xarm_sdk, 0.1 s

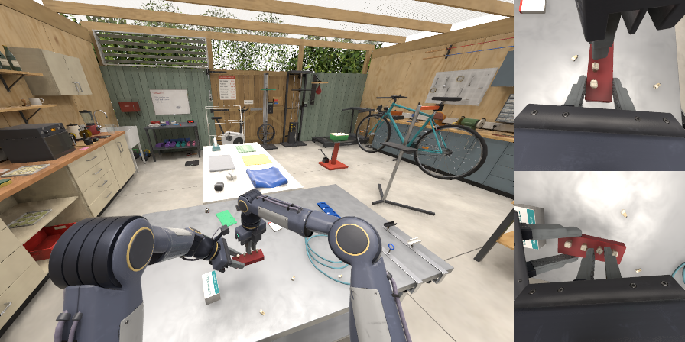R 541 21 132, 0 1 -100, 61 -79 -1, 15. L 517 66 98, 24 -67 -70, -94 -34 0, 40. Base. Camera 66 0 691, 90 0 -43, 0 -100 0
right.set_servo_cartesian([541.2, 21.4, 131.5, -179.4, -0.5, 37.7])
right.set_gripper_position(114)
left.set_servo_cartesian([517.3, 65.7, 98.1, -179.7, -45.2, -70.4])
left.set_gripper_position(309)
base.move(0.0, 0.0, 0.0)

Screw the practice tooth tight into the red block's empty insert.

right.set_servo_cartesian([541.1, 21.6, 128.6, -179.3, -0.5, 37.5])
left.set_servo_cartesian([517.2, 66.0, 99.6, -179.7, -45.7, -70.4])
left.set_gripper_position(231)
